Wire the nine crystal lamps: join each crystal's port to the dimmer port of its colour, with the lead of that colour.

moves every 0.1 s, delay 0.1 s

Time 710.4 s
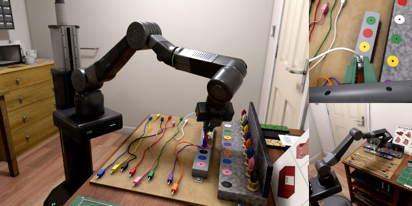C517 R547585445498582557600500503011e490505478

hold
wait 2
R499501500
R499502500
R499504500
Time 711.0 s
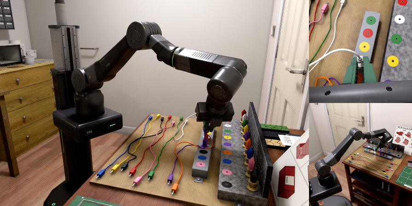C517 R547585445498582557600500503011e490505478

R499505500
R499506500
R499506500
R499505500
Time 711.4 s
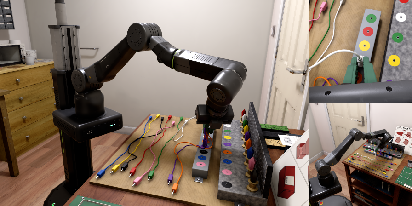C517 R547587445498582557600500503011e491506478

hold
R499500500499500499500
hold
hold
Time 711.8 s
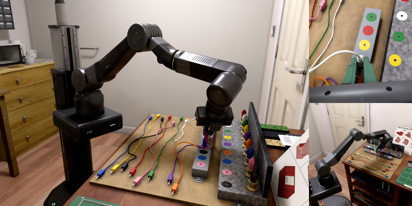C517 R547588445499582557600500503011e491507477

R499503500
R499507500499500500500
R499509500498500500500
R499508500
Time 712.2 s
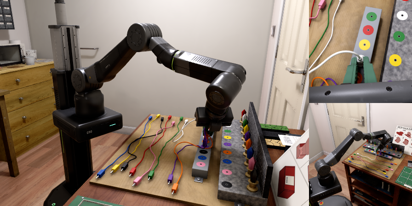C517 R547589445499582557600499503011e491507477

R499510500498500500500
R499511500
hold
hold
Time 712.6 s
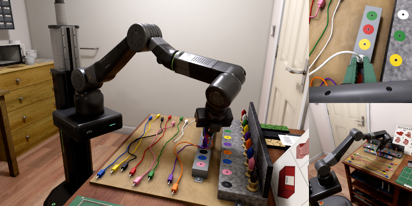C517 R547589445499582557600499503011e491507477

R499506500
R499501500500500501500
R499500500
hold
hold
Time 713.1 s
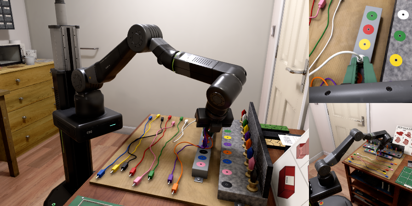C517 R547589445498582557600500503011e491508477

R499499501500500500500
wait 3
R499499500500500500510
R499499500500500500506
hold
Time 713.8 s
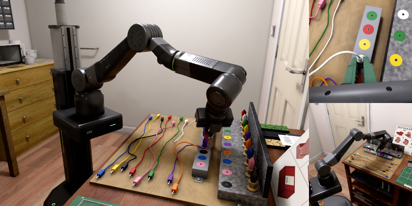C517 R547589445498582557600500503011e491507477

hold
hold
hold
R499499501
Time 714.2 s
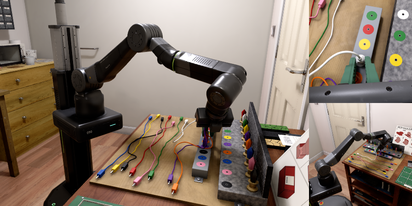C517 R547589445498582557600500503017e491507477

hold
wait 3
R499494499
R499488496499501500500
R499480493495501500500
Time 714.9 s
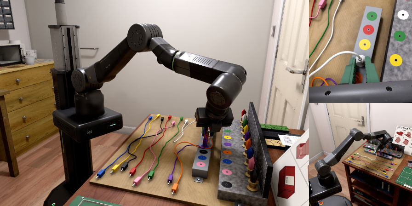C517 R547589445498582557600500503017e491507477

R498474491490502501500
R496471488486503502500
R493473484483503503500
R490478480482503503500
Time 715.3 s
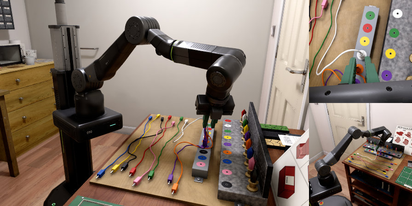C517 R547578440498589546600502500017e488500481

R488483477482504502500
R485489474482504502500
R483494473482503503500
R483499473481503503500
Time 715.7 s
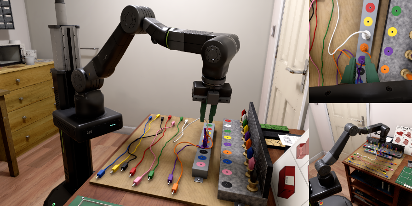C517 R542571430496598520600505493017e484491486

R482501473481504503500
R482502474482504503500
R482503473482503503500
R482504473481503503500
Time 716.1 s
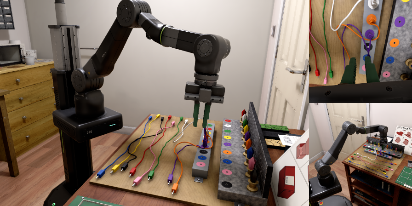C517 R534571418492599494599507486017e480486489

R482504474481504503500
R483507474482504503500
R483510474482504503500
R483513475481504503500
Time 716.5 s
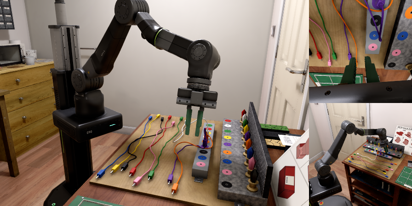C517 R527574407486594467597507479017e478484489

R484516477481503503500
R486519479482503503500
R488521480482503502500
R490522483482503502500
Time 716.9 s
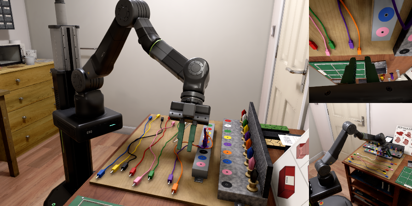C517 R520581396480581444596505472017e480486487

R492521486484503502500
R495516490489502501500
R496510494494501501500
R497504497
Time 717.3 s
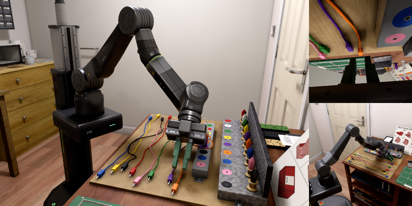C517 R517590390475566429595501468017e483493482

hold
hold
hold
R499500498
R498501494
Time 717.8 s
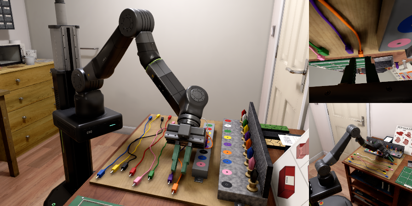C517 R516591389475564428594501467017e483494481

R495502488
R494504484
R494508484
R495511488
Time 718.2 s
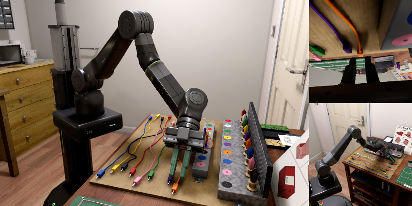C517 R515593384474564428594501467017e483497478

R497510494
R499507498
hold
hold
